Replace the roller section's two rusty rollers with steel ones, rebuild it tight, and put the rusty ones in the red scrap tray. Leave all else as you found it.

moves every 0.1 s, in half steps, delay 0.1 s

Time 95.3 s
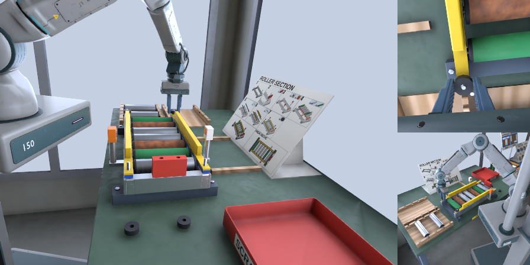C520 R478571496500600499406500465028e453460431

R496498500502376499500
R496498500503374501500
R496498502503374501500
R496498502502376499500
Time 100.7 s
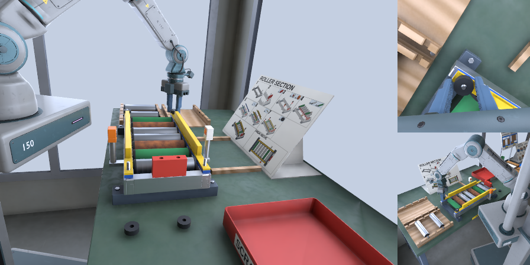C520 R478571496500600500579501438028e425454459

hold
hold
R500500500500500500493
R500500500500500500504
hold
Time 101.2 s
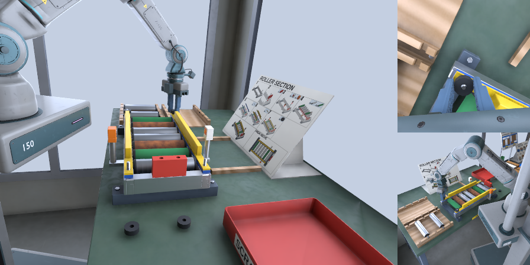C520 R478571496500600500576500435028e423454461

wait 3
R500500500500452500500
R500500500500404500500
R500500500500378500500
R498500501500376500500
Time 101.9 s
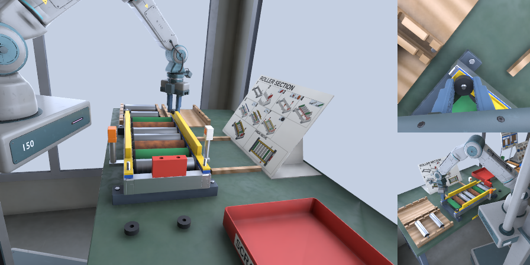C520 R478571496500600500592500461028e425454459

R498500501500376500500
R498500501500376500500
R498500501500376500500
R498500501500376500500
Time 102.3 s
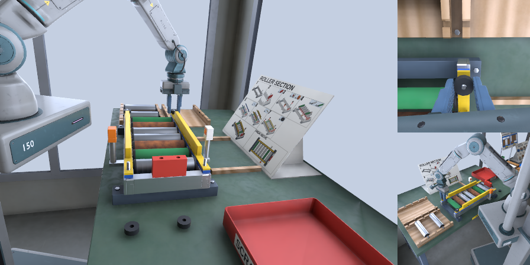C520 R478571496500600500589500545028e431453452

R498500501500376500500
R498500501500376500500
R498500501500376500500
R498500501501378502500
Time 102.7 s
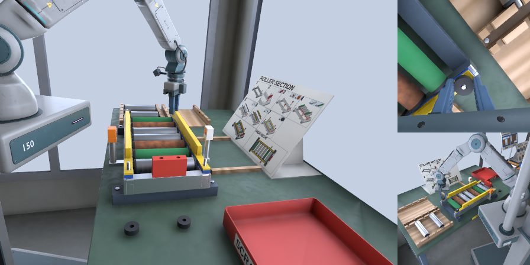C520 R478571496500600500534500594028e437453446

R498500501501378502500
R498500501500376500500
R498500501502376499500
R498500501502376499500
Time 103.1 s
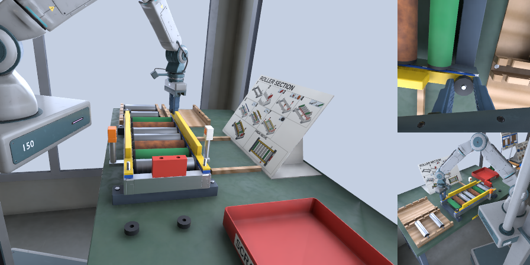C520 R478571496500600500450500587028e443455440

R496498502500376500500e537520465
R496498502500376500500
R496498502500376500500
R496498502500376500500
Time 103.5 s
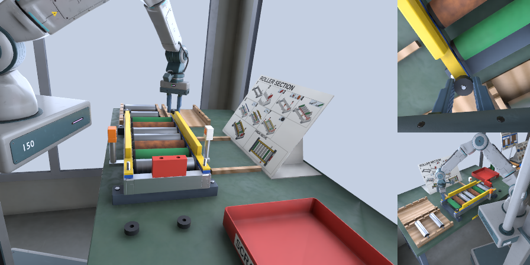C520 R478571496501600500400501507028e450458433

R496500502501376502504
R496498502500376500500
R496498502502376499500
R496498502503376501500
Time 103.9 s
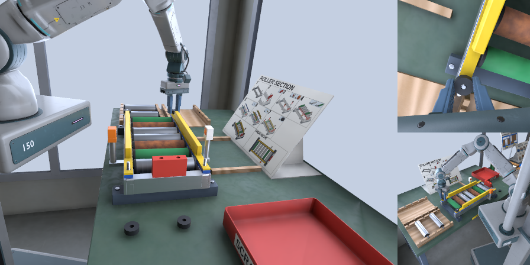C520 R478571496501600499430500429027e456463427

R496498502503376501500
R496498502502376499500
R496498502502376499500e527534474
R496498502502376499500
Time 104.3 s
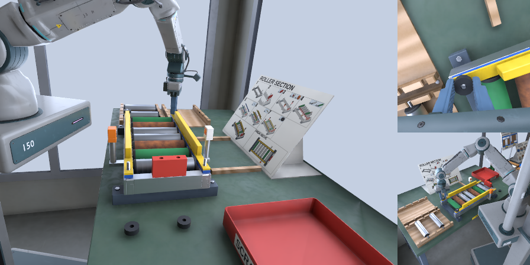C520 R478571496500600499509499400027e461468422

R496498502503376501500
R496498502502378499500
R496498502502392499500
R496498502503410501515e515528484
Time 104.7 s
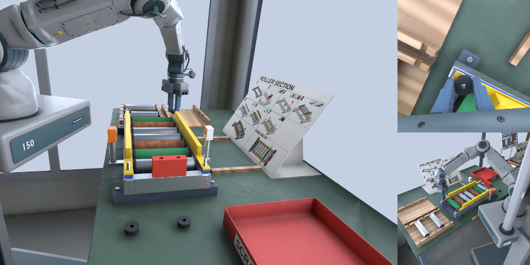C520 R478571496501600499582499442027e465475418

R496498502501446502512
R498500501500478500500
hold
hold
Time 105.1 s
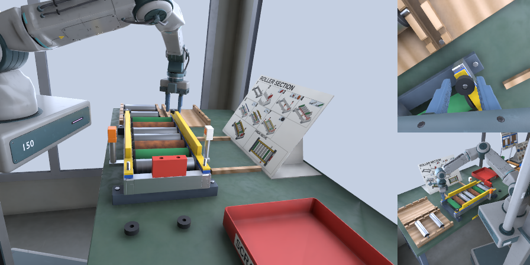C520 R478570497500600500598500481039e467478416

hold
hold
hold
R500500500501548502500
R500500500501596502500
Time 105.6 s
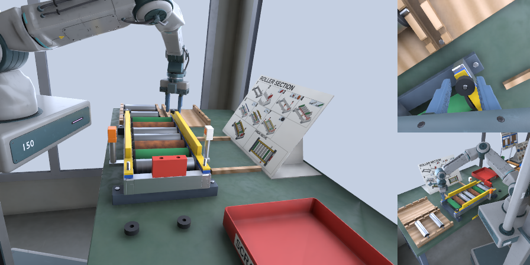C520 R478571497500600500598500481039e467478416

R500498500500622500500
R498498501498622501500e482470518
R500498500498624501500
R500500500499624503500
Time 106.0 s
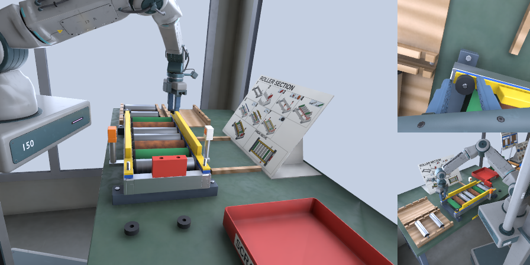C520 R478571497500600500551500414039e464473419

R500500500500624500500
R499500498500624500500
R499500498498624501500e477474522
R500498500499624503500
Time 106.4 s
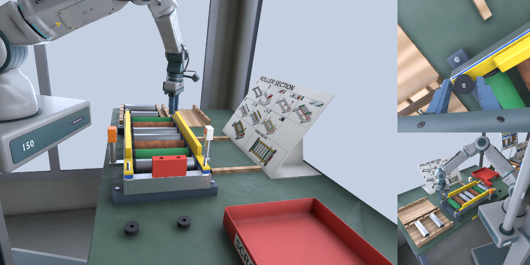C520 R478571496500600500467500406039e459466424

R500500500500624500500
R500498500500622500500
R498500501498622501500
R502500499499624503500
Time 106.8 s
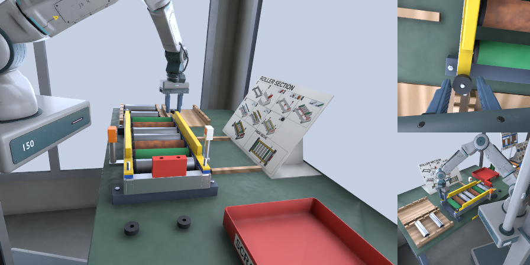C520 R478571496500600500407500464039e454461429

R500500500501624502500
R500498500500624500500
R499500498498624501500e472484529
R502500499498624501500
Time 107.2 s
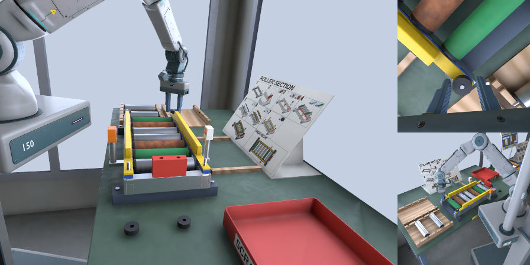C520 R478571497500600500412500548039e447457436

R502500499500622500500
R500500500500622500500
R497500499500624500500
R500500500500624500500
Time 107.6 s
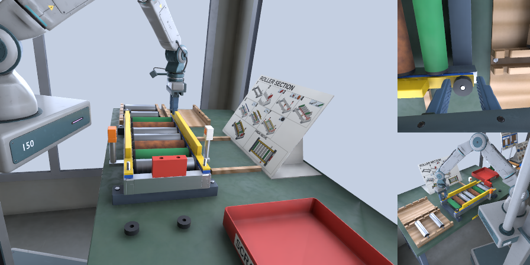C520 R478571496500600500480500598039e441454442

R500500500500622500500
R502500499501622502500
R501500497500624500500e474498525
R501498497500624500500
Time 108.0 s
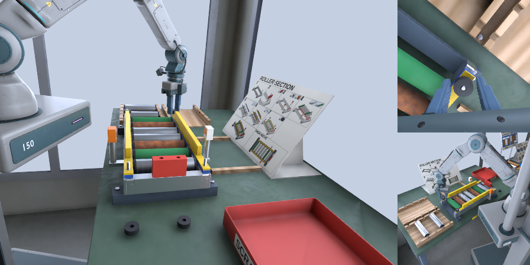C520 R478571497500600500561500579039e435453449

R499498498500624500500
R500500500500622500500
R500500500500622500500
R500500500500620500500
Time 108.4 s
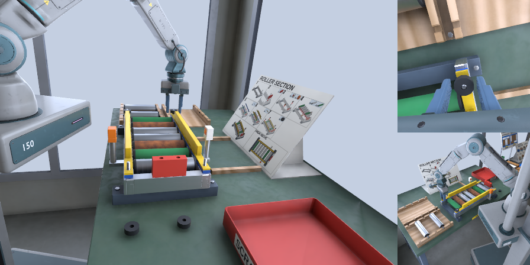C520 R478571496500600500600500505039e429453454

R500500500500610500500
R500500500500590500483
R500500500500556500500
hold
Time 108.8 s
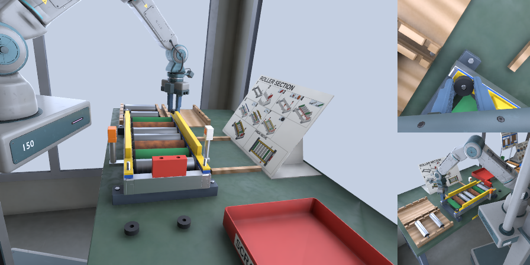C520 R478571497500600500579500438029e423454460

R499500498500504500500
R499500498500500500492
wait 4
R499500498500452500500
R497500499500404500500
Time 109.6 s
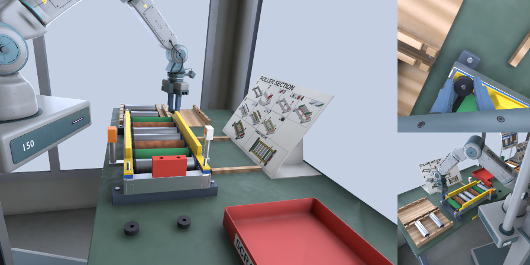C520 R478571497500600500576500435029e423454461

R497500499500376500500
R497500499500374500500
R497500499500374500500
R499500498500374500500
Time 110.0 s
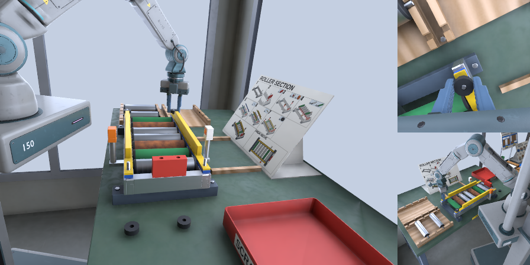C520 R478571497500600500600500492029e428453456

R500500500500374500500e536498463
R500500500500376500500
R500500500500376500500
R498500501502376499500
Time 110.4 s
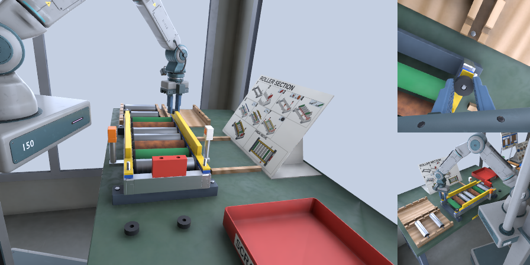C520 R478571496500600500562501578029e435453449

R498500501502376499500
R498500501502376499500
R498500501502376499500
R499500503502376499500
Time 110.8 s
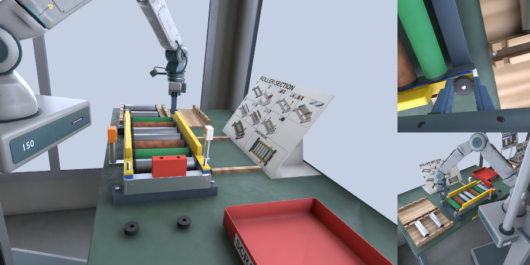C520 R478571496500600499480500598029e441454443

R499500503502376499500
R499498503502376499500
R499498503502376499500e536520463
R499498503500378500500
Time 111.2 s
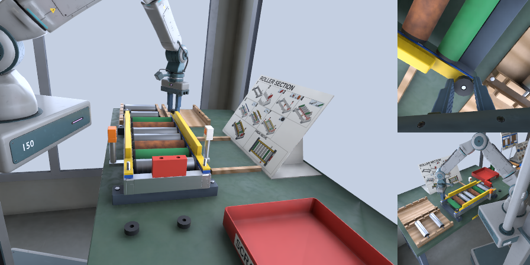C520 R478571496500600500418500557029e447456436

R497498504502378499500
R497498504502376499500
R497498504502376499500
R497498504502376499500
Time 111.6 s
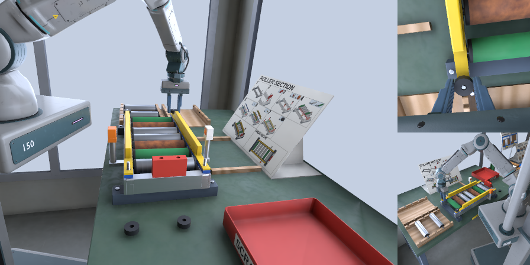C520 R478571496500600499406500465029e453461430

R496498502502376499500
R496498502502376499500
R496498502502376499500e528532471
R496498502502376499500
